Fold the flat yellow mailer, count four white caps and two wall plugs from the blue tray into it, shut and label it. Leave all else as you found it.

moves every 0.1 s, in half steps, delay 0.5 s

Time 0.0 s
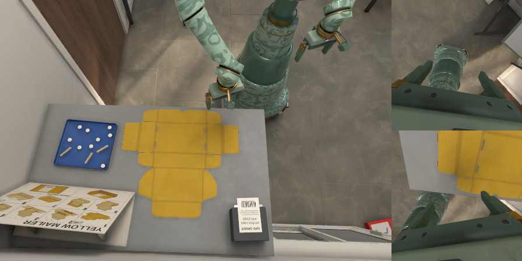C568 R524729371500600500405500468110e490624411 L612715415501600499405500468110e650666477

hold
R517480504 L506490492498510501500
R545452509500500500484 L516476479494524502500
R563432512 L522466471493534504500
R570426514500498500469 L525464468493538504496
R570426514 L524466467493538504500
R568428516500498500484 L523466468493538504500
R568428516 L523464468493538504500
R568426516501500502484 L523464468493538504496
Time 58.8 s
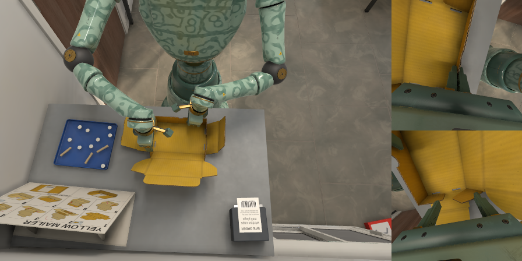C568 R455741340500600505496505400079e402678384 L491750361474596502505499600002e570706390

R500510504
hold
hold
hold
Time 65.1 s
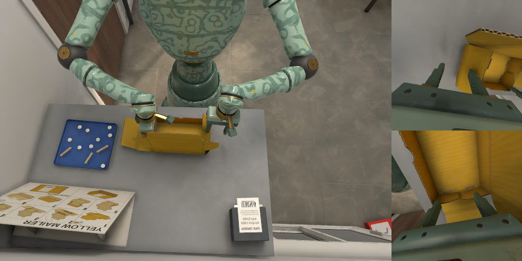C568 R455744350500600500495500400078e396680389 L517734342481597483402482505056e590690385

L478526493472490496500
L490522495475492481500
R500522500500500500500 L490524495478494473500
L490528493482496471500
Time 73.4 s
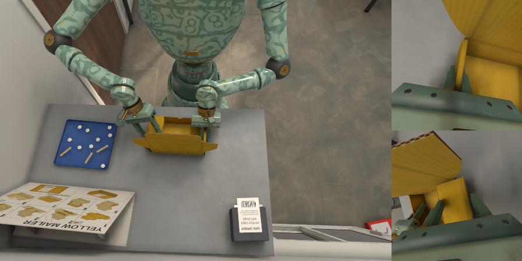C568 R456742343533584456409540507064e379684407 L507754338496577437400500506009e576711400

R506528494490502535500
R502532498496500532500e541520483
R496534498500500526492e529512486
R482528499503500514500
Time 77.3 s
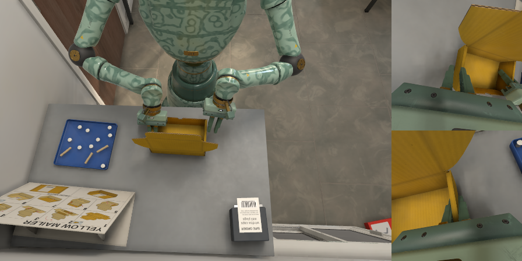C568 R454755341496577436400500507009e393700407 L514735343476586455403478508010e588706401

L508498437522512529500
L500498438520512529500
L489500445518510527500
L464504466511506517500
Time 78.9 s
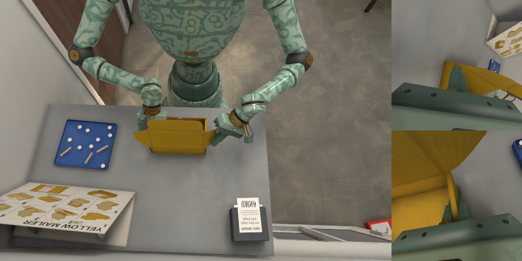C568 R455755341497577436400501505009e392699407 L514731330445574461418443505000e593704402

L475502510484494469500
L468500506488498467500
L462502500492500466500
L455502491498500466500
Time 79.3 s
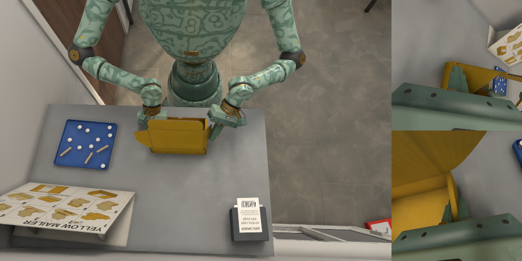C568 R455755341497577436400500505009e392699406 L512731334457571444412452506000e590710409

L449502481504502466500
L448502469508502471500
L456502461509502481500
L472500472507502490500
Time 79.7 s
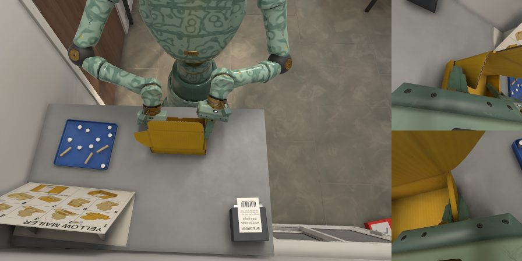C568 R455755341497577436400500505009e393699407 L507731335478571433403477507000e580715408

hold
hold
hold
hold
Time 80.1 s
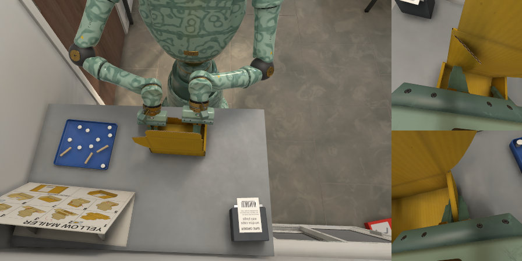C568 R454755341496577437400500507009e393700407 L497731331494575434400498506000e562715401

hold
L502502498
hold
hold
hold
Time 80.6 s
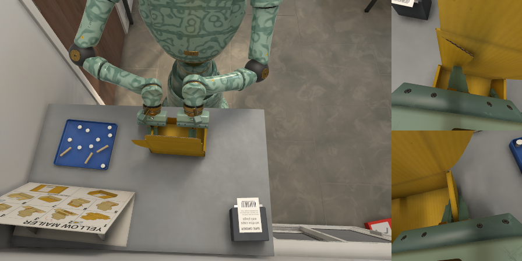C568 R454755341495577437400500508009e393700407 L495731328496577436400500507000e556713398

L517490541506500506500e515514521
L529480576515502509500e525526543
L530484566514514505500
L522494535512528497510
L519498517511536491508
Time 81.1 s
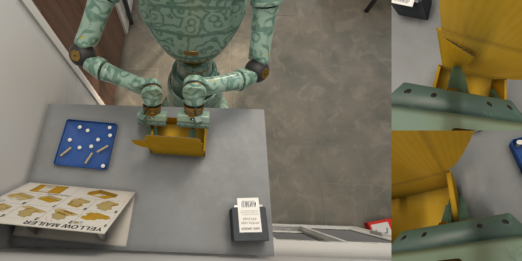C568 R454755341495577437400500508009e393700407 L495731328496577436400500507000e556713398

L519498515509538489500
L519498515510538491505
L517498515510538491511
L517500513510538491500
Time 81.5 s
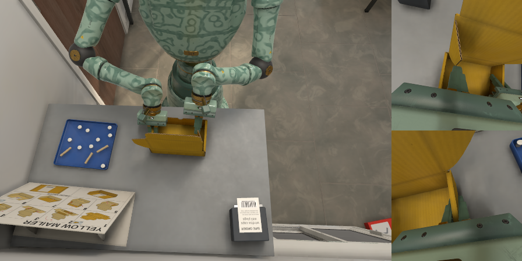C568 R454755341496577437400500507009e393700406 L500729340489581443401496514000e561717404

L517502511510538491505
L515502509510538491500
L512502507510536491506
L510504505508536494500
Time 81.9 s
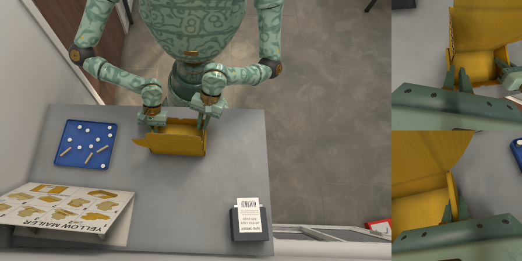C568 R455755341496577437400500507009e393700406 L504728343480586453408501540017e569715402

L508506502506538498507
L506508500502538500500
L504508498502538502509
L502510496502538502500
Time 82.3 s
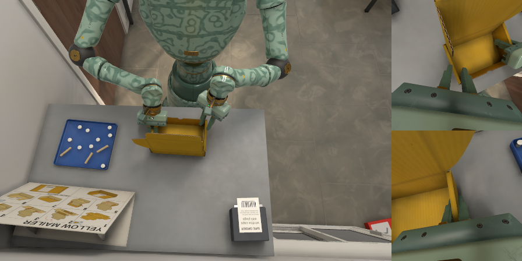C568 R455755341496577437400500507009e393700406 L507728346475590464421503562022e576711400

L502510492500540502509
L499512490500540504500
L497512490500538504508
L498512492500538502500e490500493
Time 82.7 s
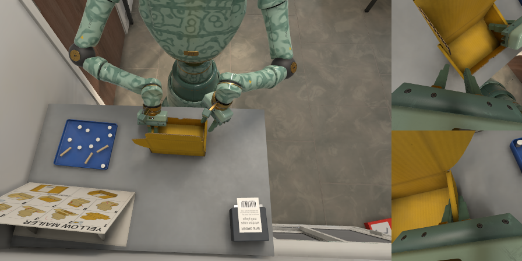C568 R455755341496577437400500507009e393700406 L509730346468592476444502583044e580708398

L498512494500538502509
L498514494500538502500
L500516494500536502509
L500522492500526502500
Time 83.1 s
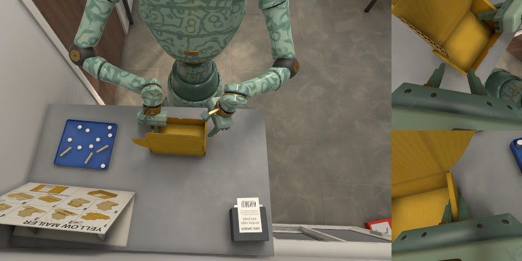C568 R455755341496577437400500507009e393700406 L509732345461591487470501595061e582707397

L498530492500512500500
L498538494500504500500
L500540498
L500524500
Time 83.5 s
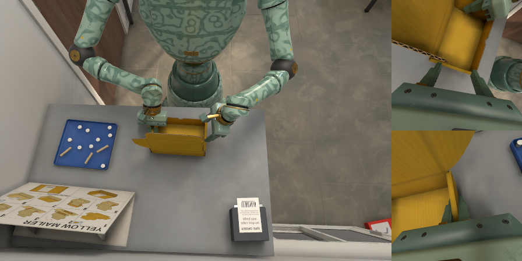C568 R455755341496577437400500507009e393700406 L508735343458591499498500600079e580706395

hold
hold
hold
R500500500
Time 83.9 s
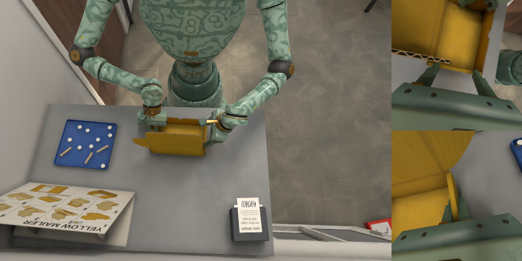C568 R455755341496577437400500507009e393700406 L508741342458591503507500600079e577707394

R500488504498500500515
R502458526502500500500e484488503
R501432550506500500500e476482505
R495428548512498495500
R486440535515498489500
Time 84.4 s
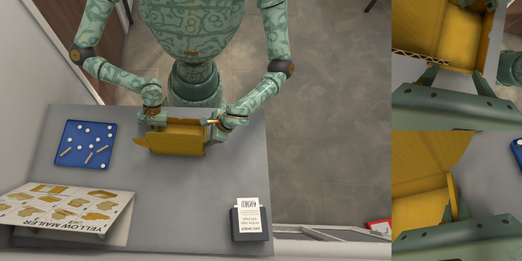C568 R455755341496577437400500507009e393700406 L508741342456590502507501600078e577707395

R477458509517498479500 L500522502
R469474490518496471491
R465480480518496467500
R463480478518496467491
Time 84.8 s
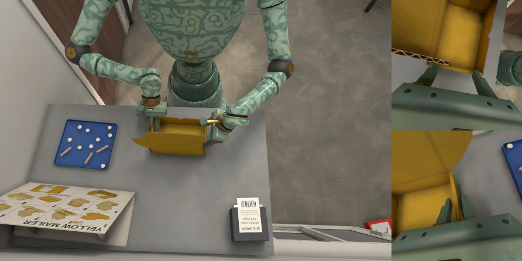C568 R455745349497579439400501507024e390698407 L508741342456590502507501600078e577707395

R465480476518494467500
R468480472518494467497
R472484464516494467500
R473488456516492467495
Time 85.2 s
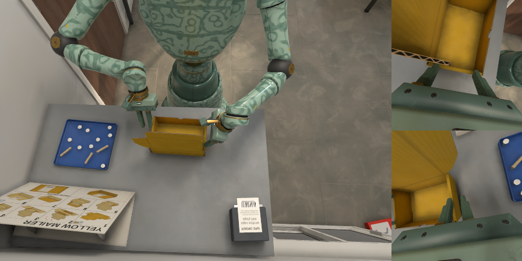C568 R450737350512585449402517505015e381690410 L508741342456590502507501600078e577707395

R479492447518490467500
R484494439516488469500
R494498436516486469500
R505500444514488471500
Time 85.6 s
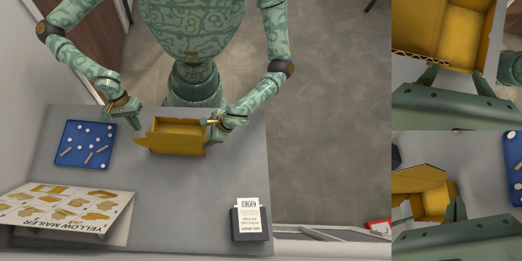C568 R443734346531586460407536505003e372681415 L508741342456590502507501600078e577707395

R532502460509492481500
R553508483502498494500
R541510510490510507500
R516506531481518513500
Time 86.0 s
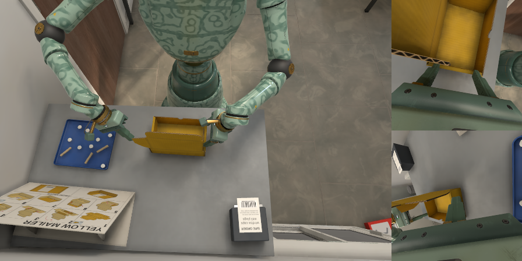C568 R438732334555579474419558505000e373679412 L508741342456590502507501600078e577707395

R510508539477520513500 L498522502
R510508537475522514500
R510508533475520516500
R510504529475518516500
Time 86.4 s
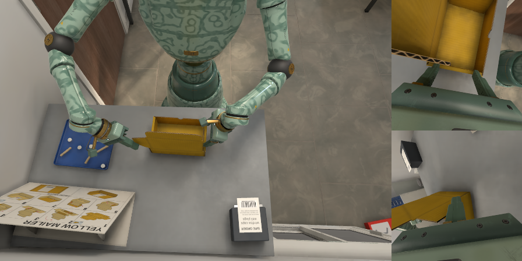C568 R444732327564574480425566505000e381683403 L508741342456590502507501600078e577707395

R509502523475518518500 L500522502
R511502521475516520500
R515500517479514523500
R519500515484510527500
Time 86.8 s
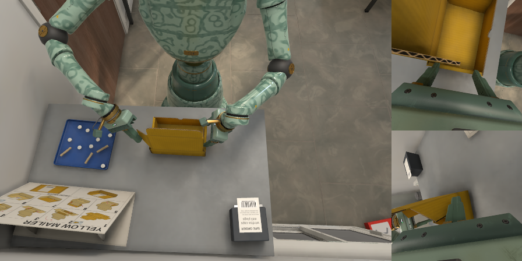C568 R446733335552574458420560506000e374682413 L508741342456590502507501600078e577707395

R523500511486508531500
R526500506488506533500
R532500500492504533500e550534465
R538500494496502534500e559530454
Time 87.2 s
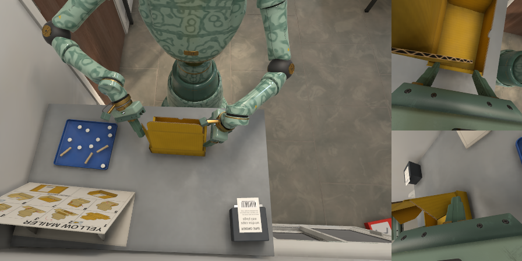C568 R448733339536571439413549506000e373687419 L508741342456590502508501600078e577707395

R543500483502500534500
R546500473508500532500
R544498461510498525500
R539498454511498517500
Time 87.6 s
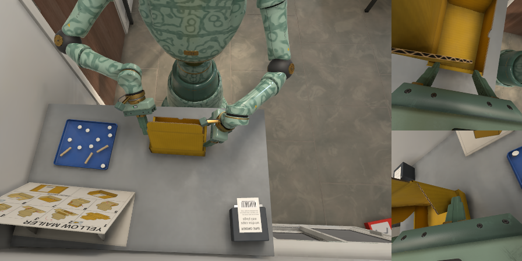C568 R452733341519570432406532507000e380695417 L508741342456590502508501600078e577707395

R524500466
R509500485502500502500
hold
R500500498
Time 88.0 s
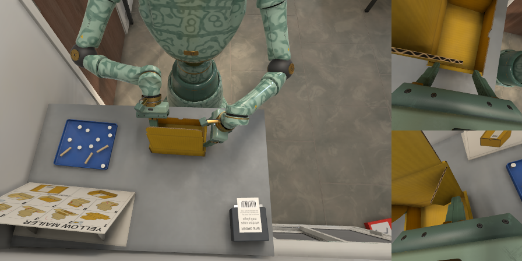C568 R461733337500574433400506507000e395700406 L508741342456590502508501600078e577707395

hold
hold
R500502496
R500504494
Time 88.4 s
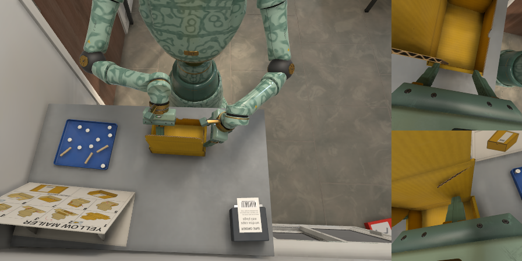C568 R465733332496577436400500507000e404700399 L508741342456590502508501600078e577707395

hold
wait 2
R491492543508500496500e477500515
R483482583517500489500e460502530
R481482589526500492500e471502522
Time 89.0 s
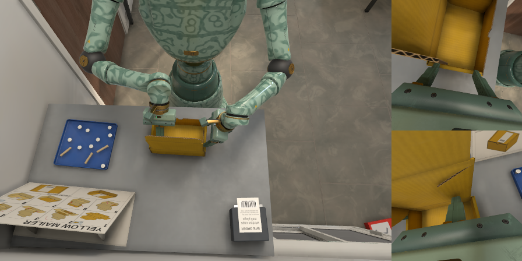C568 R465733331496576436400500507000e404700399 L508741342456590502508501600078e577707395

R482490571532500502510
R471492556536500506508
R455492547538500504512
R428496536536500502500
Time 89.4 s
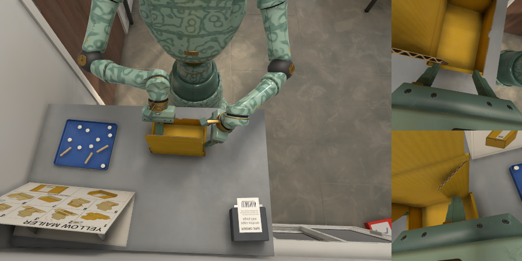C568 R464732337498579438400502507000e402700400 L508741342456590502507501600078e577707395

R407500524534500500510
R398506506526500498500
R397514492518500499504
R401522480512500499500
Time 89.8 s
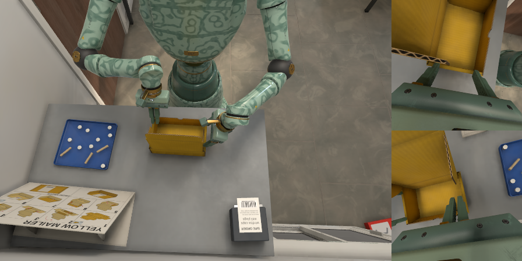C568 R460729351498589455400502507006e397700403 L508741342456590502507501600078e577708395

R404526470e470494540
R406530466504500500500
R406530466
R408532465502500500500
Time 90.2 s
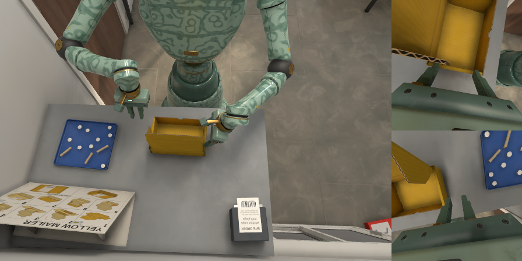C568 R440729356498597477400500507028e385693407 L508741342456590502507501600078e577708395

R408536467502500502500
R416550475
R427558486500502500500
R456542495
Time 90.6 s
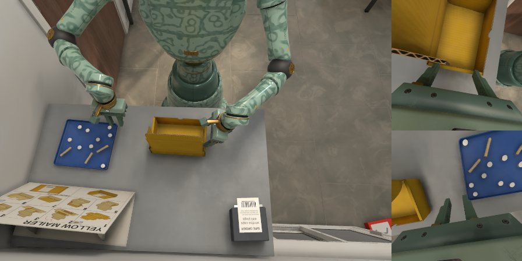C568 R419735350499598481400500507028e377690416 L508741342456590502507501600078e577707395

hold
hold
hold
hold
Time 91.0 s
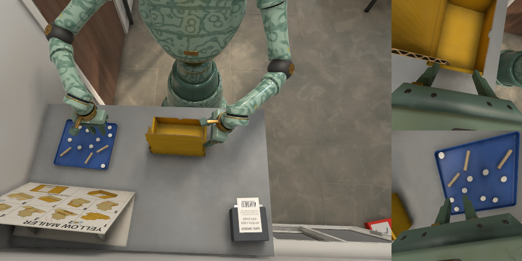C568 R403742345499599483400500507028e374690420 L508741342456590502507501600078e577707395

hold
hold
hold
R500526494
